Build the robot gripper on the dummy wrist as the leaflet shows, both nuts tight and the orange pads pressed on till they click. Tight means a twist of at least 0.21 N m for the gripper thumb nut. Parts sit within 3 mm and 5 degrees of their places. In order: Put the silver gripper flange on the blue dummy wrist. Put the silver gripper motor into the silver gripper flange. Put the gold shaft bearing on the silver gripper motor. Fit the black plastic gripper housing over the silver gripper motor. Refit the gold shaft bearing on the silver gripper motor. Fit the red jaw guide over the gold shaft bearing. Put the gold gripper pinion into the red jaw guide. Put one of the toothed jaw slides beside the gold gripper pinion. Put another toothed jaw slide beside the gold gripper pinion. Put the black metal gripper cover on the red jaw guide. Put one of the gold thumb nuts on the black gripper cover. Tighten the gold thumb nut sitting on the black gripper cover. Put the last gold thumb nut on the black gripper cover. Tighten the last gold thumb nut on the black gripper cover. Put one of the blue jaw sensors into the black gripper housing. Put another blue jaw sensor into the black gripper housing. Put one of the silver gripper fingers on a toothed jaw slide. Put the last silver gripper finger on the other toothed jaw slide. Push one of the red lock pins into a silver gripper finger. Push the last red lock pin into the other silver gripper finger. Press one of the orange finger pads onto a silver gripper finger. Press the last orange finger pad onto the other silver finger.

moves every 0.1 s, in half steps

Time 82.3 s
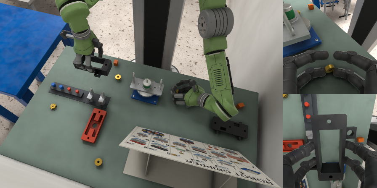C561 R448655374500600500528500596052t518466646i518535646m482535646r482466646e458611449 L536695367441550563573500569006t518513628i518490627m482486629r482514629e562620390

hold
hold
hold
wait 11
L500498503t500501501i500498501m500503499r500497499
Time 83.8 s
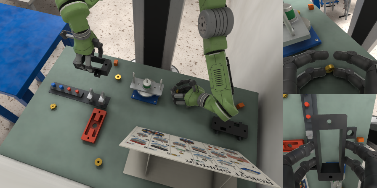C561 R448655374500600500528500596052t519466646i518535646m482535646r482466646e458611449 L536695367441550563573500569006t518513628i518490627m482486629r482514629e562620390

Lt500505502i500493502m500497500r500503500
Lt500510503i500488503m500492501r500508501
L502498504t500510502i500487503m500490502r500510501
hold
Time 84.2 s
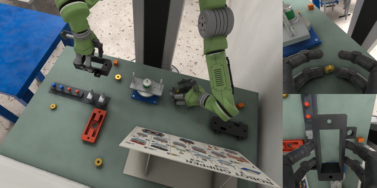C561 R449655374500600500528500596052t519466646i518535646m482535646r482466646e458611449 L537695367441550563573500569027t518523631i518479630m482479630r482521630e562620390

Lm500496501r500506501
Lm500497501r500504501
L499500502r500503501
hold
hold
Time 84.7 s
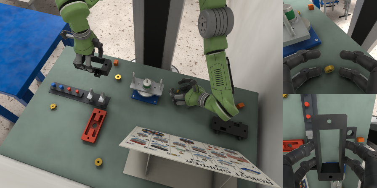C561 R448655374500600500528500596052t519466646i518535646m482535646r482466646e458611449 L537695367441550563573500569032t518524631i518476631m482477630r482525630e562620390

hold
hold
Lm500498501e499506504
Lr500501501e499512507
L499498504r500500501
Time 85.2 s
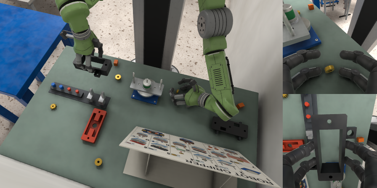C561 R448655374500600500528500596052t519466646i518535646m482535646r482466646e458611449 L537695367441550563573500569032t518524631i518476631m482476631r482525631e562621391

L493492509
L486484515m500498500
L490484520m500500499r500499500
L499488524m500501499r500499499
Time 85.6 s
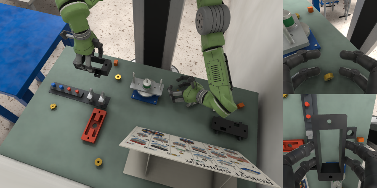C561 R448655374500600500528500596052t519466646i518535646m482535646r482466646e458611449 L535693370441551563573500569032t518524631i518476631m482475631r482525631e560621395

L507492523
L511496521r500499499
L513500510
L513500500
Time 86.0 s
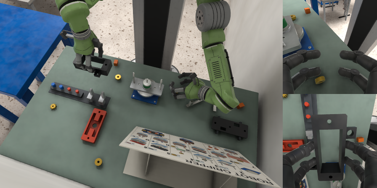C561 R448655375500600500528500596052t519466646i518535646m482535646r482466646e458611449 L537692373440550563573500569032t518524631i518476631m482476630r482524630e561620398

L510498497
L510498497
L510498497
L510498497
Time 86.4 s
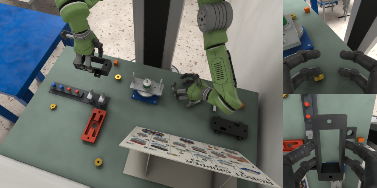C561 R448655374500600500528500596052t519466646i518535646m482535646r482466646e458611449 L539692372440550563573500569032t518524631i518476631m482476630r482524630e562619396

L511498496
L511498496
L508492496497500498500
L506486495494498495500
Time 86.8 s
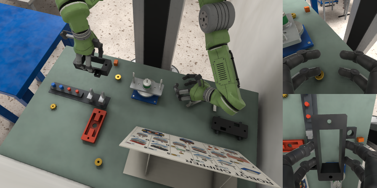C561 R449655374500600500528500596052t519466646i518535646m482535646r482466646e458611449 L542691371441552562572500569032t518524631i518476631m482476630r482524630e563618395

L505476494489496489500
L502470491481496482500
L494478495472494473500
L486490499466492466500
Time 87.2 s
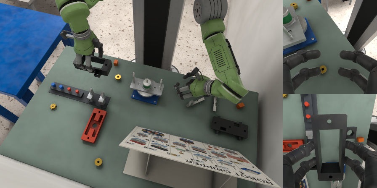C561 R449655374500600500528500596052t519466646i518535646m482535646r482466646e458611449 L542687368449571549569500572032t518524631i518476631m482476630r482524630e559618407

L484494501462492460500
L487496500464492459500
L490498497462490458500
L490498497462490458500
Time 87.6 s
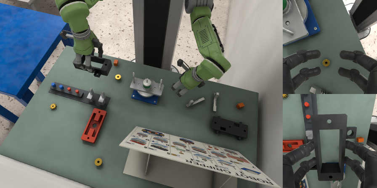C561 R448655374500600500528500596052t519466646i518535646m482535646r482466646e458611449 L540687367474594523564499577032t518524631i518476631m482476630r482524630e554625428

L490498497465490460500
Rm500478495r500520495 L492498497469492465500
L494498498477494474500
L496498499485496483500
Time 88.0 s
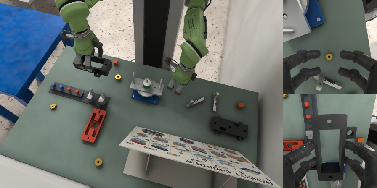C561 R448655375500600500528500596052t519466646i518535646m482535646r482466646e458611449 L539687366497600502560500580032t518524631i518476631m482476630r482524630e555627440

L498498499492498491500
L500500503
hold
hold
L499514504
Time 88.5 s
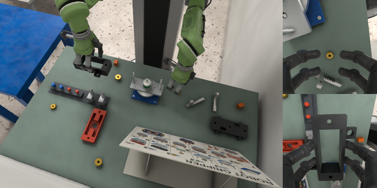C561 R448655374500600500528500596052t519466646i518535646m482535646r482466646e458611449 L539687365500600500560500580032t518524631i518476631m482476630r482524630e555628441

L495532506
L495542506
L496546505
L499540504
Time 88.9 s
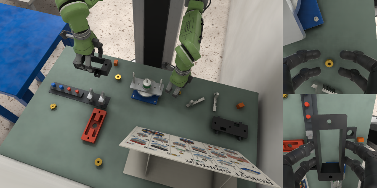C561 R448655374500600500528500596052t519466646i518535646m482535646r482466646e458611449 L538696366500600500560500580032t518524631i518476631m482476630r482524630e556630441

L500528503t500497500i500503500m500503500r500497500
L500516503t500492500i500509500m500508500r500492500
L502506501t500489500i500512500m500512500r500488500
Lt500490500i500508500m500511500
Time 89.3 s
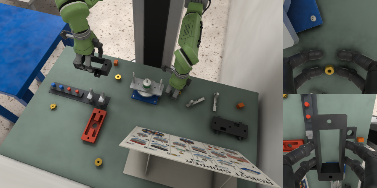C561 R448655374500600500528500596052t519466646i518535646m482535646r482466646e458611449 L538700366500600500560500580019t518517631i518483631m482482631r482518631e556631441

Li500505500m500505500r500495500
Lt500501500i500503500m500499500r500501500
Lt500500499
Lt500502499i500502499m500503499r500497499
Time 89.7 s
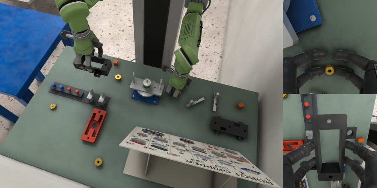C561 R448655374500600500528500596052t519466646i518535646m482535646r482466646e458611449 L538700366500600500560500580009t518513631i518488631m482484631r482516631e556631441

Lt500499498i500504497m500507497r500493497
Lt500498498i500507496m500510496r500491496
Li500506497m500509496
hold
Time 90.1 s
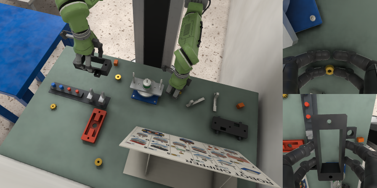C561 R448655374500600500528500596052t519466646i518535646m482535646r482466646e458611449 L538701366500600500560500580002t518512628i518493627m482486630r482515630e556631441

Li500501500
L499498502
L499484502
L497466498
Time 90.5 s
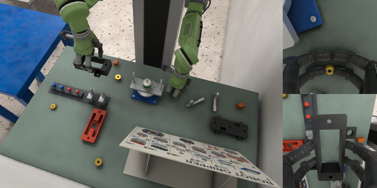C561 R448655374500600500528500596052t519466646i518535646m482535646r482466646e458611449 L537699366500600500560500580000t518511628i518495627m482486630r482515630e556631441

L488448483
L475432468
L463418456500498500500
L457408451
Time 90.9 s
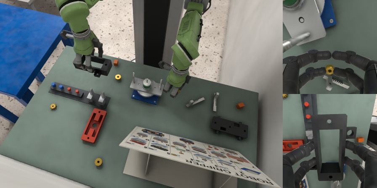C561 R448655375500600500528500596052t519466646i518535646m482535646r482466646e458611449 L532685360500600499559501581000t518511628i518495627m482486630r482515630e554628434

L456400458501498498500
L455396470
L443404486500496500500
L426424501502494501500
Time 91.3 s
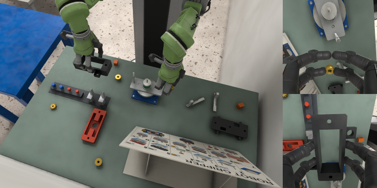C561 R448655374500600500528500596052t519466646i518535646m482535646r482466646e458611449 L521663352500600499558500582000t518511628i518494627m482486630r482515630e549621422

L414468522502494501500e476478482
L411514542500494500500
L430542557500494500500
L456550562
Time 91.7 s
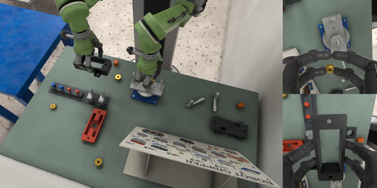C561 R448655374500600500528500596052t519466646i518535646m482535646r482466646e458611449 L503663360501600500554500584000t518511628i518495627m482486630r482514630e545621421

L477542553500498503500
L489528537500498503500m500507497
L495514519
hold
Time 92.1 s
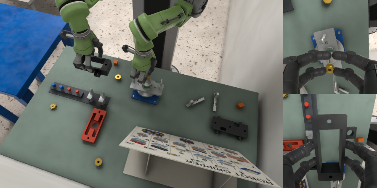C561 R448655375500600500528500596052t519466646i518535646m482535646r482466646e458611449 L499670368500600500552500585000t518511628i518495627m482486631r482514630e548625425

Ri500479495r500519496 Li500499500
Lr500493497
hold
hold
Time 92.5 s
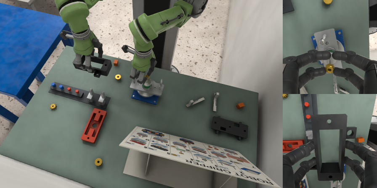C561 R448655374500600500528500596052t519466646i518535646m482534646r482466646e458611449 L499670368500600500553500585001t518511628i518494627m482486631r482514630e548625425

hold
L502500501
L503504500
L504506501
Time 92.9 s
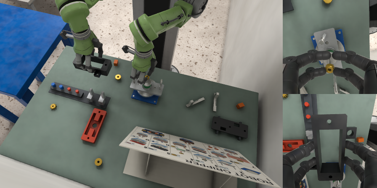C561 R448655374500600500528500596052t519466646i518535646m482534646r482466646e458611449 L500671368500600500553500585001t518511628i518494627m482486631r482514630e548625425

L503508502
L502508501
L502506501
L500506503
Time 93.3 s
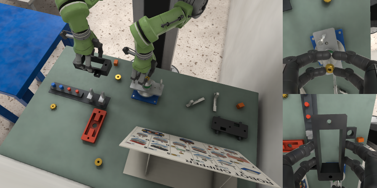C561 R448655374500600500528500596052t519466646i518535646m482534646r482466646e458611449 L500673368500600500553500585001t518511628i518494627m482486631r482514630e548626426

L500506503
L502506501
hold
hold
hold
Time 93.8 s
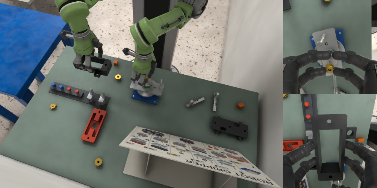C561 R448655374500600500528500596052t519466646i518534646m482534646r482466646e458611449 L500674368500600500553500585001t518511628i518494627m482486631r482514631e548627426

L500502503
L500506503
L502508501
L502510501
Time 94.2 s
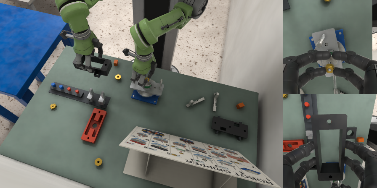C561 R448655374500600500528500596052t519466646i518534646m482534646r482466646e458611449 L500675368500600500553500585001t518511628i518494627m482486631r482514631e548627426

L502510501
L500508503
L500508503
L502510501
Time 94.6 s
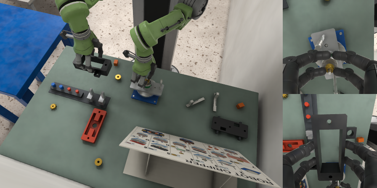C561 R448655374500600500528500596052t519466646i518534646m482534646r482466646e458611449 L500677368500600500553500585001t518511628i518494627m482486631r482514631e548628426

L502510501
L502508501
L500504503
hold
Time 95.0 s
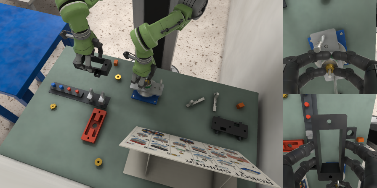C561 R448655375500600500528500596052t519466646i518535646m482534646r482466646e458611449 L500679368500600500553500585001t518511628i518494627m482486630r482514631e548629426

Lm500507497
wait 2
Lt500503501i500497501m500503498r500496497
L502500501t500509502i500488503m500495500r500504499
Lt500515504i500481503m500488501r500511500
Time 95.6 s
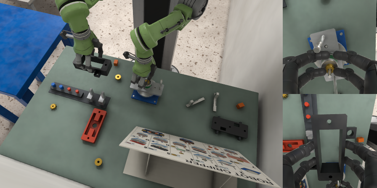C561 R448655375500600500528500596052t519466646i518535646m482534646r482466646e458611449 L500679368500600500553500585007t518514629i518491628m482486630r482515630e548629426

Lt500514503i500482502m500486501r500513501
L500498503m500490501
Li500495500r500505500
hold
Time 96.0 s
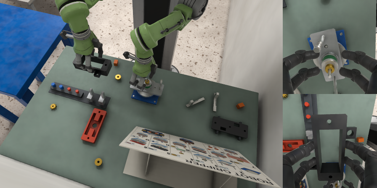C561 R448655374500600500528500596052t519466646i518534646m482534646r482466646e458611449 L500679368500600500553500585038t518528632i518473630m482473631r482527631e548629426

Lt500499499
L502486501
R502498501 L502468501t500499499
R516494499 L512456494500510500500
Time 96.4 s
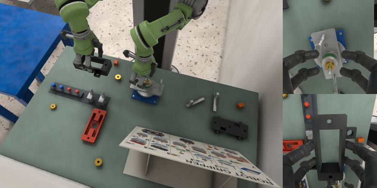C561 R448655374500600500528500596052t519466646i518534646m482534646r482466646e458611449 L500675368500600500553500585037t518527631i518473630m482473631r482527630e548628426

R535490497 L525448484500526500500
R563484491 L545440469500550500500
R585482485 L566436455500572500500
R603484482 L580448446501586498500
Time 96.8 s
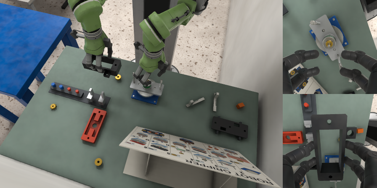C561 R461653372500600500528500596052t519466646i518534646m482534646r482466646e459610447 L509663361499600500579501561037t518527631i518473630m482473631r482527630e549621424

R614490480e511502483 L584468441500590497500e504454482
R617496477500502497500 L584488441498592499500
R616504479 L583502443498592499500
R606514481 L579512445498588499500
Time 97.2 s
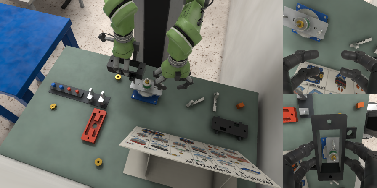C561 R486652368500600500529500596052t519466646i518534646m482534646r482466646e466610439 L528659348499600500600501496037t518527631i518473630m482473631r482527630e550613420

R595518483 L572514450498580499500
R573516488 L555512462498562499500
R548510494 L537510475497542498500
R521504499 L519506489497522498500
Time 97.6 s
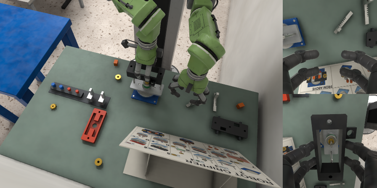C561 R503656364500600501529500596052t519466646i518534646m482534646r482466646e472612433 L540662339499600501587501450037t518527631i518473630m482473631r482527630e551611415

R506500502 L506500499
hold
hold
hold
